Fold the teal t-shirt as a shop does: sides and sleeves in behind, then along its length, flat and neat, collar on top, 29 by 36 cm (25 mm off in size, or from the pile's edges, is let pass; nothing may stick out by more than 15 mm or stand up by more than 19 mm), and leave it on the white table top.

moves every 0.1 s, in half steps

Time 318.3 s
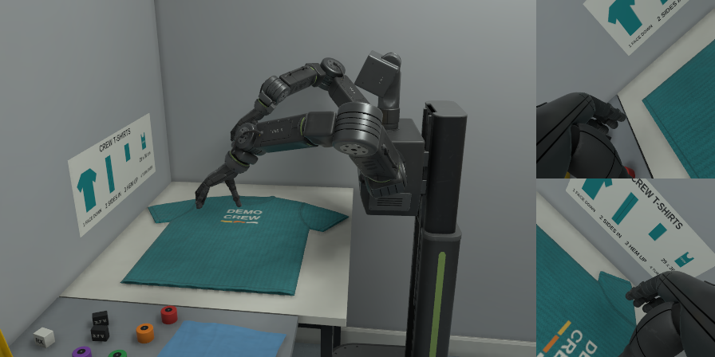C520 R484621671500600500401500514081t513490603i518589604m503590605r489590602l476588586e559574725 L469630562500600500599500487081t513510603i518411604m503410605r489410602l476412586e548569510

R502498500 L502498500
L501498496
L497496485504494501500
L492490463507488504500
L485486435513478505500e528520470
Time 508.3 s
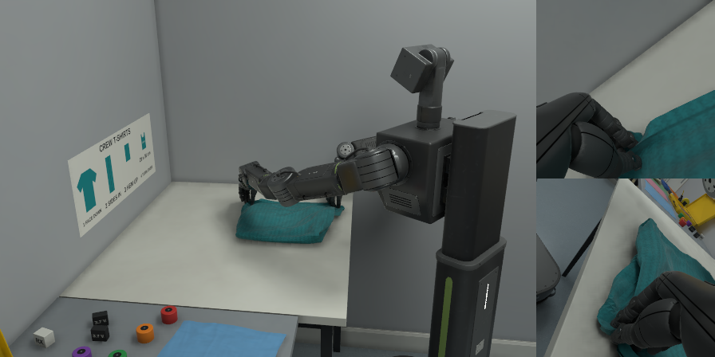C520 R564690695498600497452497412000t512536605i519543606m503543606r489538602l477540592e645630710 L484690708498599515514515402000t512469605i518456606m501458606r489460603l476460592e515639611

hold
hold
hold
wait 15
R499496496 L501494494
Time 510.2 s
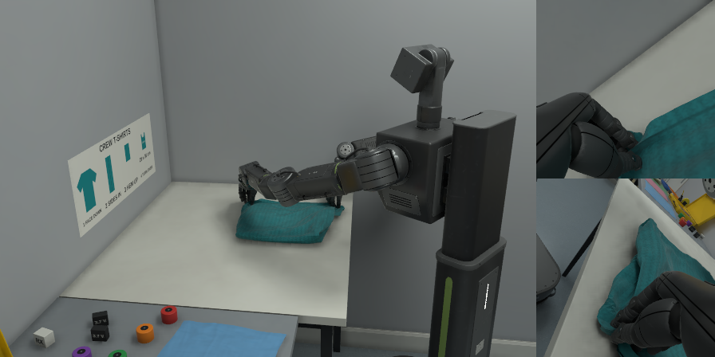C520 R564690695498600497452497412000t512536605i519543606m503543606r489538602l477540592e645630710 L484690708498599515514515402000t512470605i518456606m503458607r489461603l476460592e515639611

R498486491500498500500 L500484490502500500500
R497472485 L498472483504500501500
R497458477500496500500e495480505 L497458477
R495448468500496500500e497474505 L496446466506500501500
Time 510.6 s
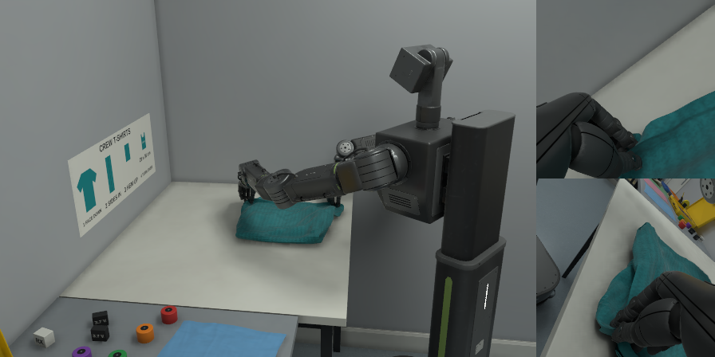C520 R564687693498600497453497412000t512537605i519543606m503543606r489538602l477540592e645628710 L484687707497599516514516402000t512470605i518456606m503458607r489461603l476460592e511639607

R495440462498496501500 L495438460
R492438457498496501500 L492434455504502499500
R490436454496496501500 L493434453504502499500e460480445
R491436453496496501500 L491436451504502499500
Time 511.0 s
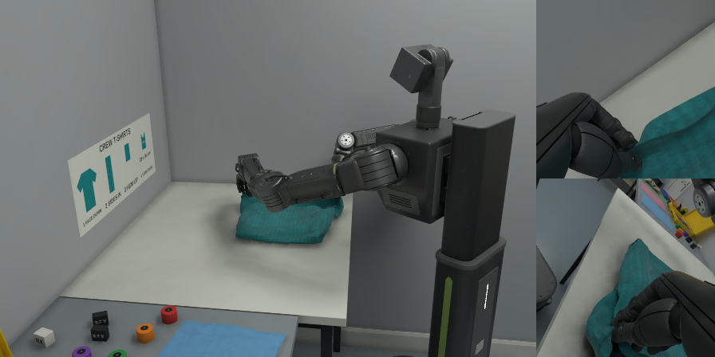C520 R563678687498600496455496411000t512537605i519543606m503543606r489538602l477540592e645624711 L483677700497598518513519403000t512469605i518456606m503458607r489461603l476460592e505637597

R490436448496496501500 L490438446504502499500
R491440444496496501500 L491440444
R489440442498496501500 L489440442504502501500
R488442439498496501500e477474503 L488440439504502501500
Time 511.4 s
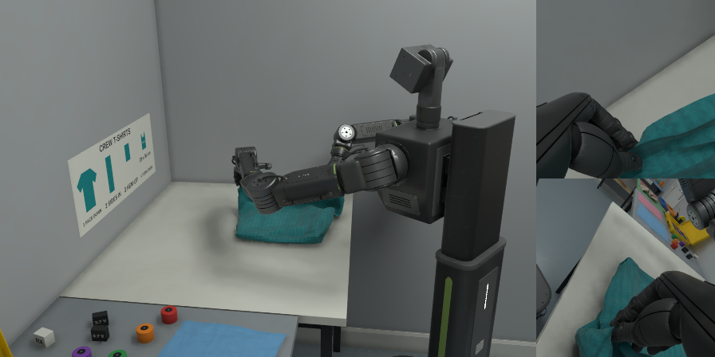C520 R561668679497600494457494410000t512537605i519543606m503543606r489538602l477540592e643621711 L481667692497598521512521403000t512469605i518456606m503458607r489461603l476460592e500634588

R486444437495496503500 L488442438
R485446435495496503500 L487446433504500499500
R485448433496496501500 L487448433
R487454435498496501500 L487454435504502499500
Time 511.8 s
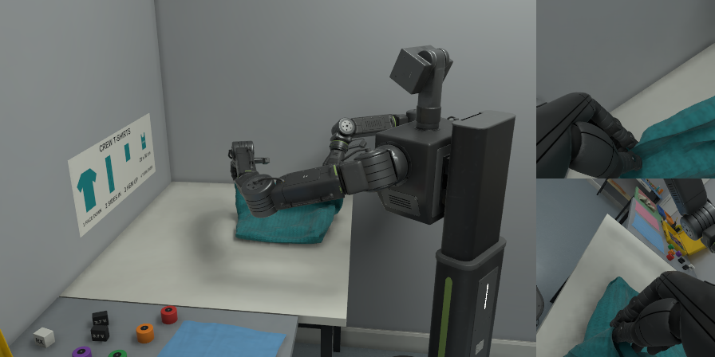C520 R559659669496600492459492409000t512537605i519543606m503543606r489538602l477540592e639617711 L479658682497597523512523403000t512469605i518456606m503458607r489460603l476460592e496632577

R489462442498496501500 L489462442
R491472453 L491470451502502500500m501513493
R494478464498498501500 L495478462
R497486477 L497486477
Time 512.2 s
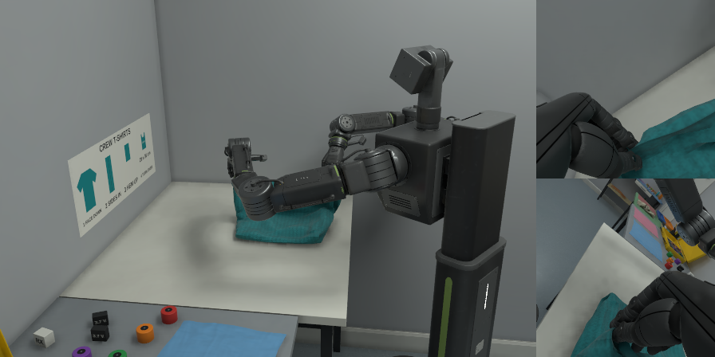C520 R557654660496600491461491409000t512537605i519543606m503543606r489538602l477540592e635615711 L477653674497597524511525404000t512469605i518456606m504458607r489461603l476460592e495630569

hold
hold
hold
hold
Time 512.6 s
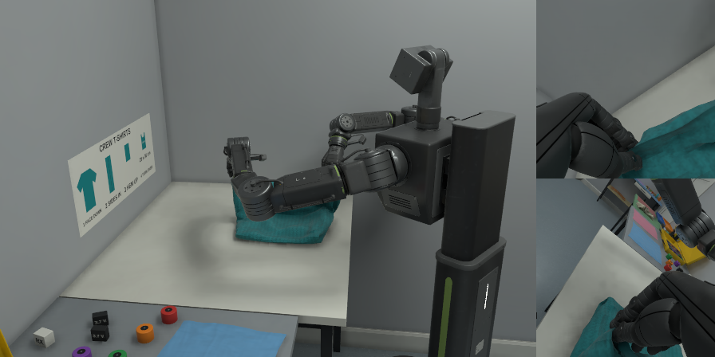C520 R557653659496599491461490409000t512537605i519543606m503543606r489538602l477540592e635615711 L477652673497597524511524404000t512469605i518456606m504458607r489461603l476460592e494630568

hold
hold
hold
hold
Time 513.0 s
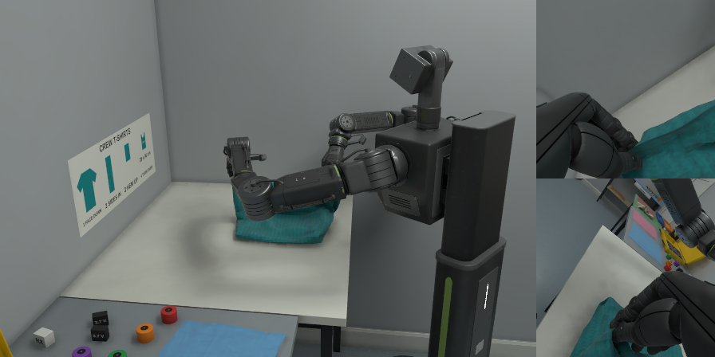C520 R557653659496599491461490409000t512537605i519543606m503543606r489538602l477540592e635615711 L477652672497597524511524404000t512469605i518456606m504458607r489461603l476460592e494630568

hold
hold
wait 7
R499488494 L500488492
R497476485498498500500 L498478483502500500500
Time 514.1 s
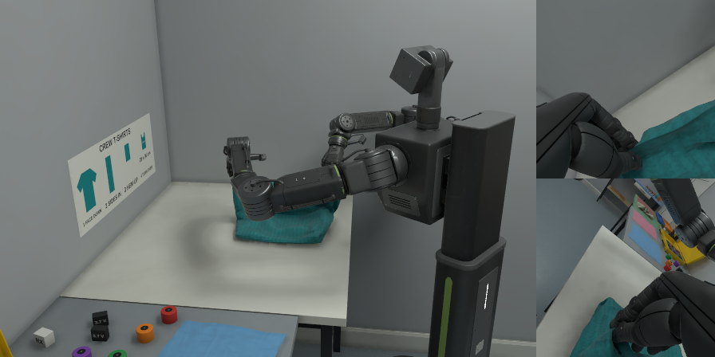C520 R557652659496599491461490409000t512537605i519543606m503543606r489538602l477540592e634615711 L477652672497597524511524404000t512469605i518456606m504458607r489461603l476460592e494630568

R496460472498496500500 L494460472e495480478
R493448461498496501500 L493448461e495476470
R490434448498494501500 L489434450504502501500e494472464
R486426437498494501500t506535480 L486428439e495470453
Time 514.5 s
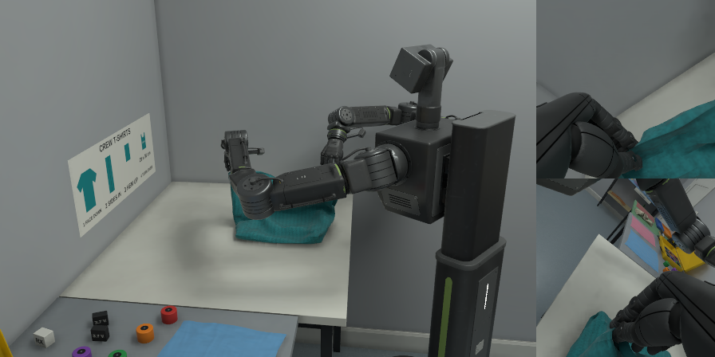C520 R555645654496599490463489408000t512537605i519543606m503543606r489538602l477540592e631611710 L476645667497597525511526404000t512469605i518456606m504458607r489461603l476460592e494626563

R486422429496492501500 L486424431504504499500
R485422424496492501500 L483424424
R484426420495492503500e443458480 L484426422504504499500
R485430418496492501500e444456478 L484430420504502501500
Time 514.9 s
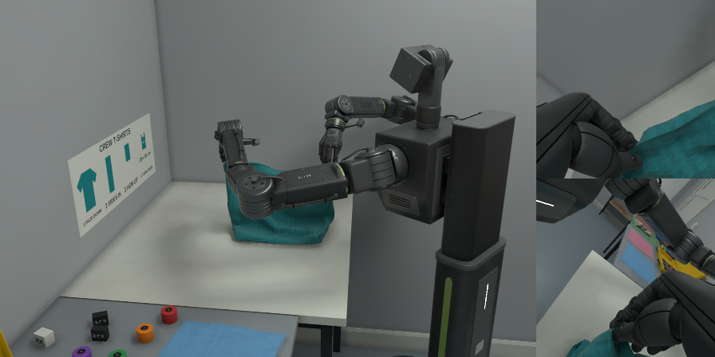C520 R553632640496599487467487406000t512537605i519543606m503543606r489538602l477540592e622605708 L473632654497596528509528404000t512469605i518456606m504458607r489461603l476460592e494622554

R485434416496492501500e441458473 L485434416504502501500
R484438412498492501500e438458469 L484438412504502501500
R483442407498492501500e433458461 L483440407506502499500
R482446403498492501500 L482446403508500500500
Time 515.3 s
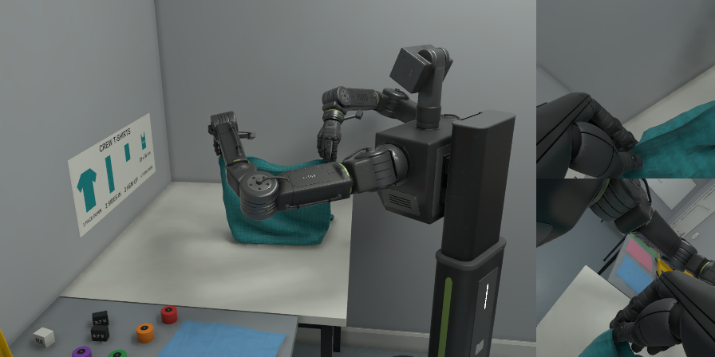C520 R550622626496599486472485405000t511537605i519543606m503543606r489538602l477540592e612598703 L470622640497595531508531405000t512469605i518456606m504457607r489461603l476460592e495618543

R484460404498492501500m502489494 L482460403
R486476406 L484476406504500501500
R485496408498496501500 L485494408
R484510412 L484508412
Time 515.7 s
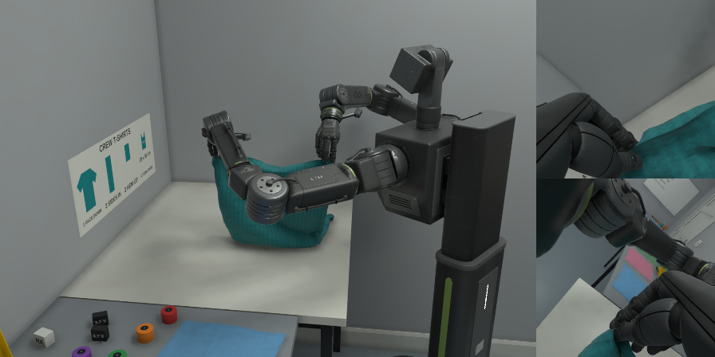C520 R547619611496599485475485404000t511538605i519543606m501543606r489538602l477540592e602593695 L467619625497594533508534406000t512469605i518456606m504457607r489461603l476460592e500614530

R486526412496500501500e449490457 L486522412498500500500
R486538414496500501500 L486536414496500499500
R487550417495500503500 L485550416
R487562419 L487562419496500499500
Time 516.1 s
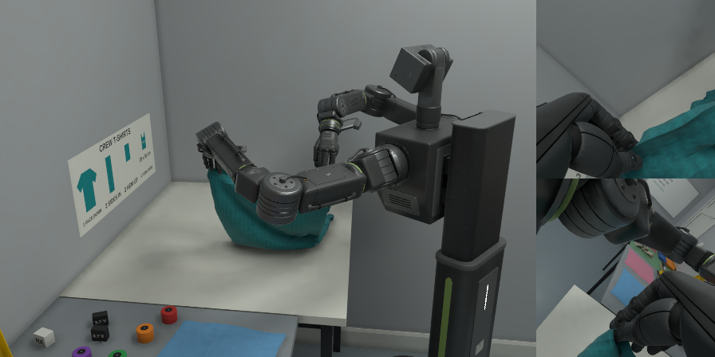C520 R545624599496599484475483405000t511538605i519543606m501543606r489538602l477540592e594592688 L465624613497594533508533406000t512469605i518456606m504457607r489461603l476460592e507610518

R486578421 L486578421496500499500
R488590423496500501500 L486588423496500501500
R490596430e454532454 L488594429496500501500
R492594440 L490592438
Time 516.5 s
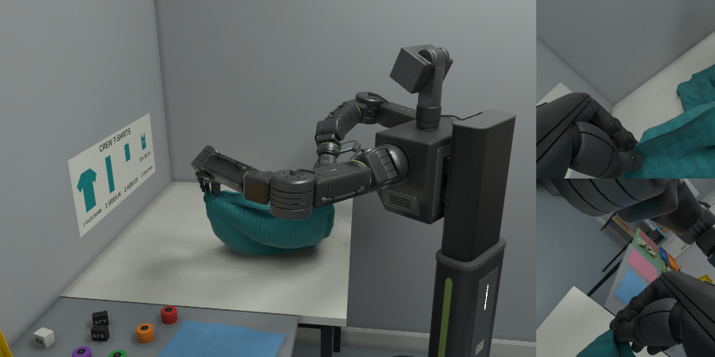C520 R542639585496598482475481405000t511538605i519543606m501543606r489538602l477540592e586596680 L462639599497595531508531405000t512469605i518456606m504457607r489461603l476460592e514604511

R495582453497500503500e467540465 L493580451
R496568466e475548475 L497564462
R499544479e485540486 L499540477498500500500
Re492524492 L500520490
